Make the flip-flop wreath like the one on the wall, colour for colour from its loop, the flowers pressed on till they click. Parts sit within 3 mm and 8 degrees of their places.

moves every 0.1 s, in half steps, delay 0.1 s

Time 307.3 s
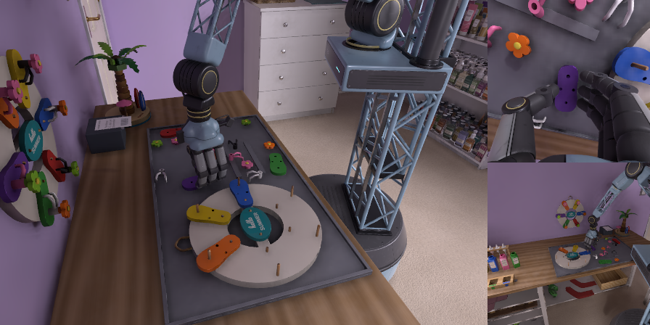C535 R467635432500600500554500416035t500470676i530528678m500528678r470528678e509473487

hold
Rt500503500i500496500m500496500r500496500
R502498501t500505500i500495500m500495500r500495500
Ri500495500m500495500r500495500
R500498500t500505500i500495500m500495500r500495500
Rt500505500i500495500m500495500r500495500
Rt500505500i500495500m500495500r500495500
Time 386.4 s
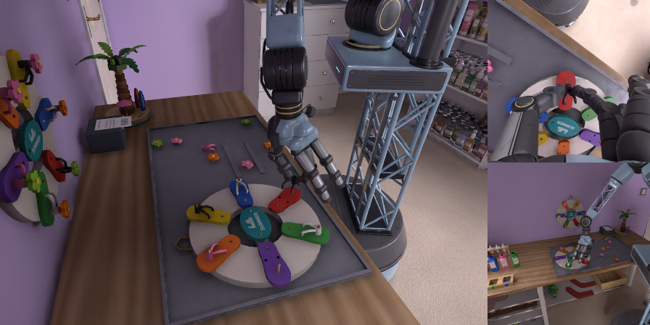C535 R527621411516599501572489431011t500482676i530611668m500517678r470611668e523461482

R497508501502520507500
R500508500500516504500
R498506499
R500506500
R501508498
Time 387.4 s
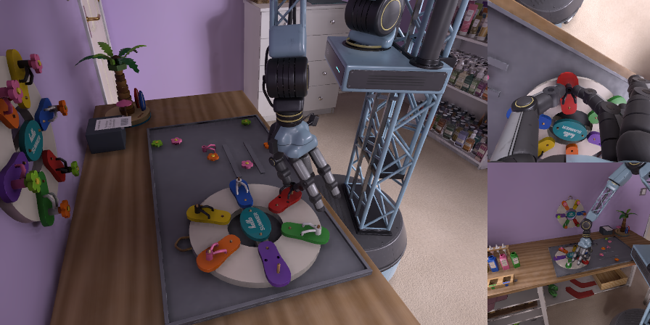C535 R527627411513599500565492424011t500482676i530611668m500517678r470611668e524463477

R500512500
hold
hold
hold
Rt500502499i500500499m500497499
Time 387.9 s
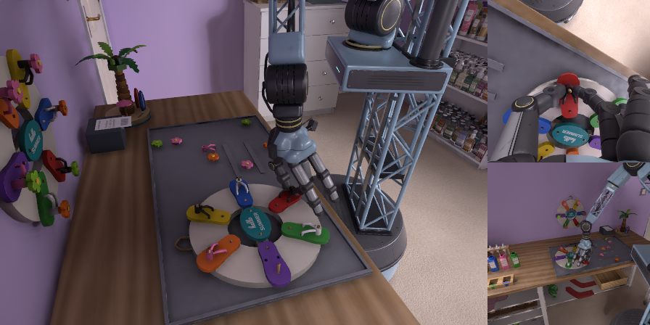C535 R527629411513599500565492424011t500482676i530611668m500517678r470611668e523464476

R500498500t500501500i500500499m500499500
Rt500499500i500501500m500501500
Ri500501500
Rt500499500m500501500
Rt500499500
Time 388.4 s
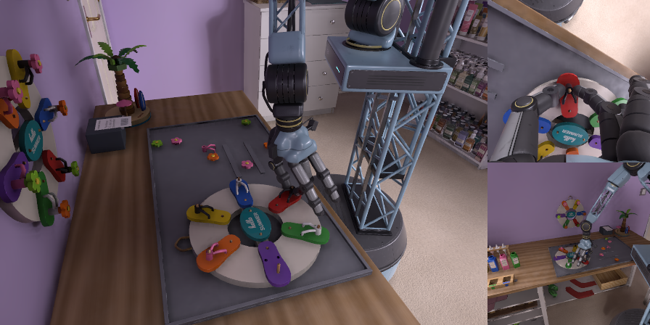C535 R527629411513599500565492424014t500481676i530613667m500518679r470611668e523464476

R501498503t500497500i500505497m500503500
Rt500493500i500506496m500506500r500504497
R500498500t500493500i500513490r500509493
Ri500508494r500511492
Rr500509493
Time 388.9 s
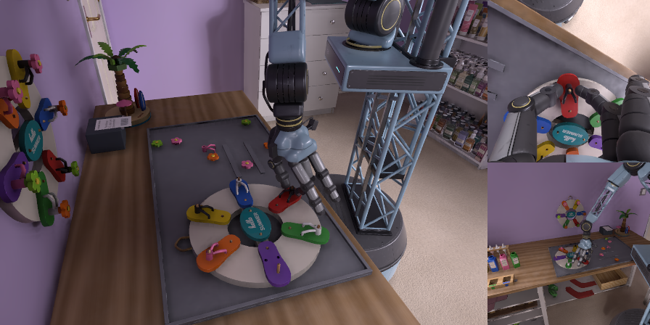C535 R527629411513599500565492424024t500476676i530613667m500523679r470614665e523464476

Rt500500499i500505496m500500499r500506495
R500492500t500497499i500505496m500503499
R499482502t500493500i500505495m500506500
R499470508t500491500i500505495m500509500r500501499
R495464519499502502500i500505496
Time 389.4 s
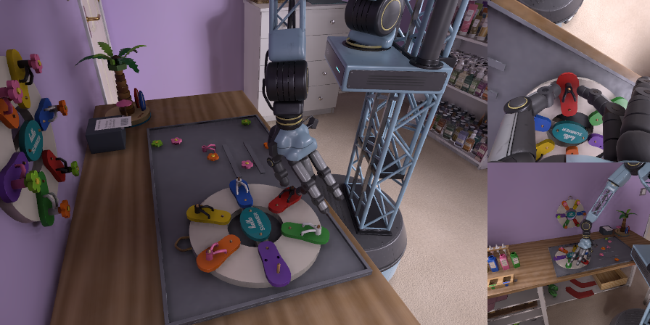C535 R527627411513599500565492424032t500472676i530621661m500526678r470624658e524463477

R487472549501506503500i500503497
R481484576501508503500i500505496
R472494599499508502500i500502498
R469498612501510503500
R469500619500512504500
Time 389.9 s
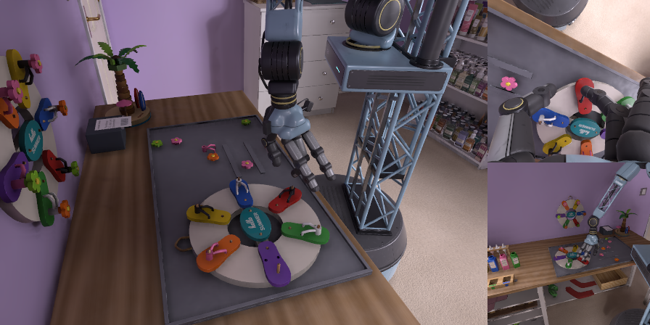C535 R523621426511599499561493421045t500465676i530624657m500533678r470625657e526454488

R470500617500510504500
R470500617500510504500
R470500615503512503500
R470500615503512503500
R468500616503510503500
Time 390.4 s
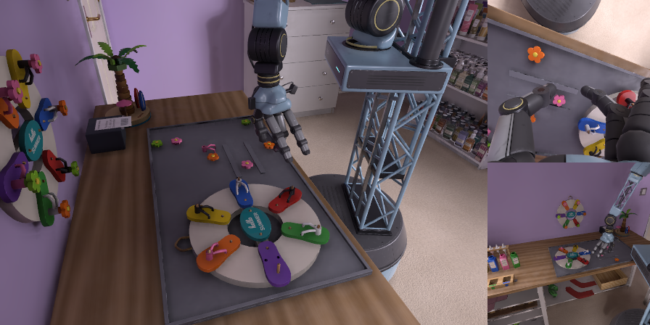C535 R514621458507600498553495415045t500465676i530624657m500533678r470625657e527447504

R467500618502510505500
R470500617502510505500
R470498615502512505500
R470500615503512503500
R471506613503510503500
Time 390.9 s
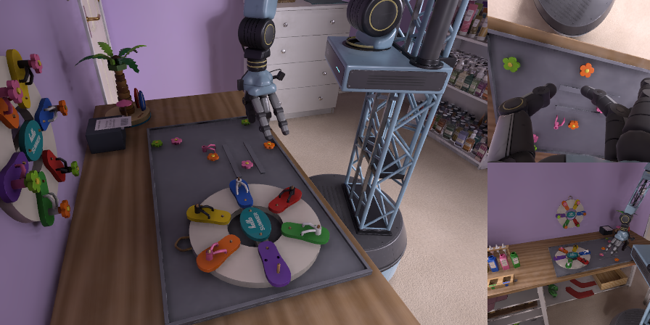C535 R506621489503600499544497410045t500465676i530624657m500533678r470625657e528443521

R471510607501510503500
R475514593501510503500
R478520577503508503500
R486524552503504503500
R491524533
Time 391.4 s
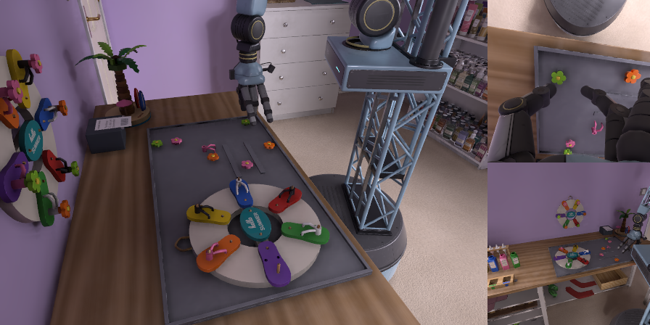C535 R498625516501600499536499407045t500465676i530624657m500533678r470625657e526444535

R495516517
R498508506502502501500
hold
hold
hold
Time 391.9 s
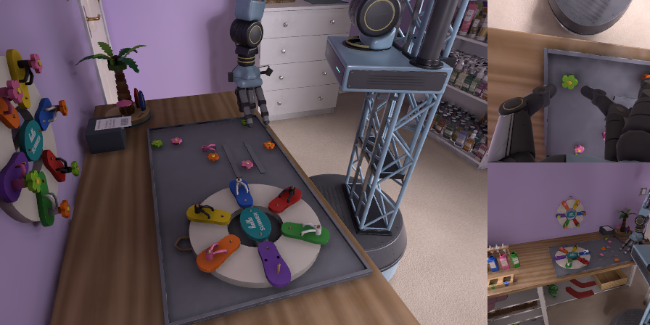C535 R497628520500600500535500406045t500465676i530624657m500533678r470625657e522447535

hold
hold
R503514499
R505526498498498499500
R501532496
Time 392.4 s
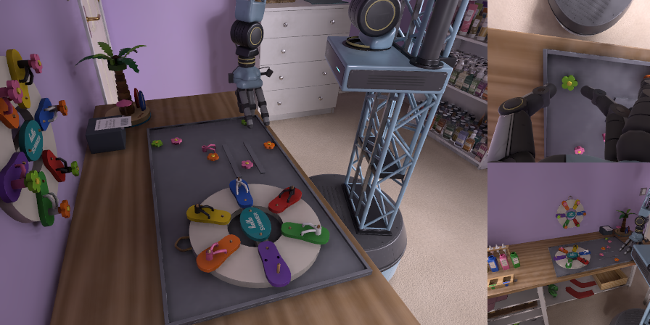C535 R498630520500600500535500406045t500465676i530624657m500533678r470625657e522447534

R501530498
R500524500
R500516500
R500508500
hold
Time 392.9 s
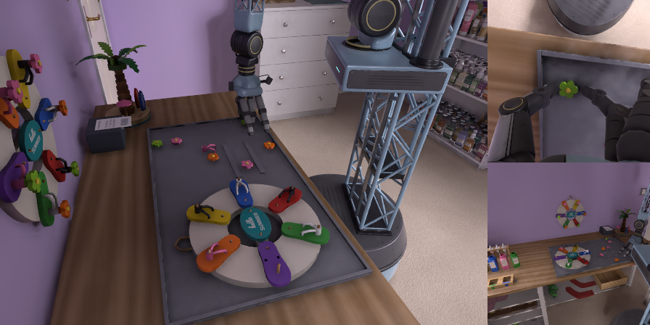C535 R498637520500600500535499406045t500465676i530624657m500533678r470625657e515453529

hold
hold
Rt500502500m500499500
Rt500505500m500495500
Rt500509500m500492500
Rt500511500m500489500
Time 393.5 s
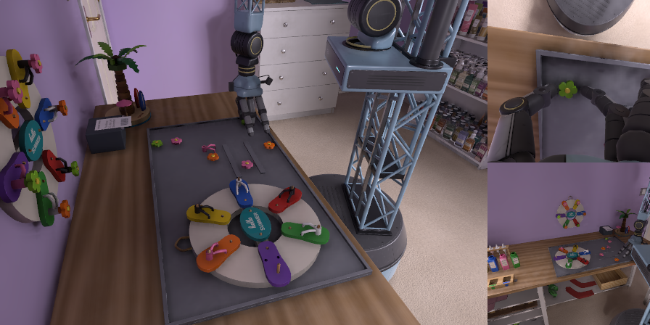C535 R498637519500600500535500406040t500467676i530624657m500531678r470625657e515453529

Rt500511500m500489500
Rt500502499i500499501m500496499r500499501
Rt500505497i500494505m500489495r500495504
Rt500509495i500493506m500482492r500493506
Rt500511496i500492506m500483494r500493506
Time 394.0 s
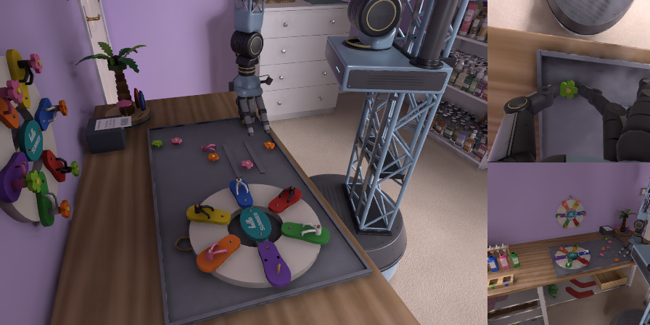C535 R498637519500600500535500406031t500472676i530621660m500526678r470622659e515453529

Rt500513496i500492506m500483495r500492506
R499498502i500492506r500492506
R500492500i500492505r500492506
R502482494i500492505m500482494r500492505
R505468481t500511497i500492505r500492505
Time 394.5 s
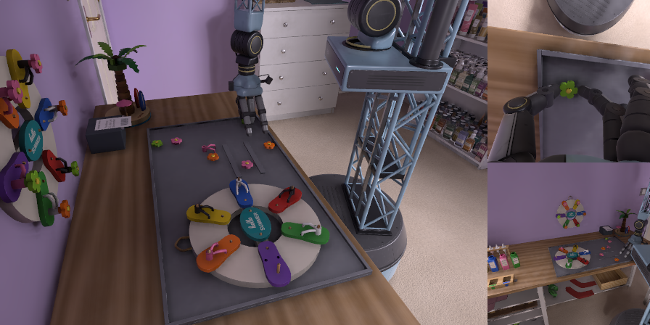C535 R498636519500600500535500406030t500473675i530609669m500526678r470611668e516453529

R511458466i500492505
R518454443500502500500i500492505r500494503
R522458421
R527464397500502500500
R532470384i500499500r500496502
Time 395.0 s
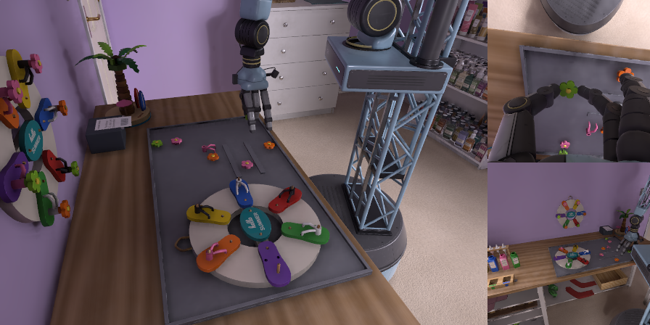C535 R502625505500600500534500406030t500473676i530599675m500526678r470600674e526445526

R535480378500502500500
R533490377i500499500r500496502
R533496376498502499500i500498501r500497501
R536498374498502499500
R536500374498502499500
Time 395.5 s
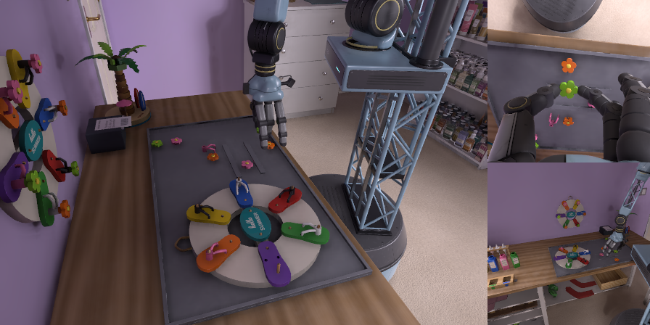C535 R511621472499600500532500405030t500473676i530597676m500526678r470596676e534442505

R535500372498502499500
R534500374498502499500
R536498374498502499500
R535498376498502499500
R534500380500502500500
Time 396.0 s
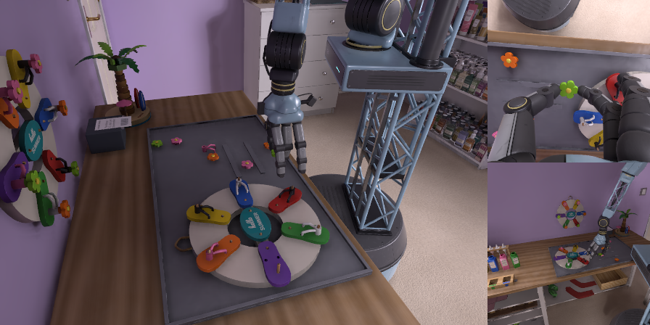C535 R521621438500600500530500405030t500473676i530596676m500526678r470595676e539446486

R530500396500502500500
R526500411
R517498434
R513498451497502501500
R507500471
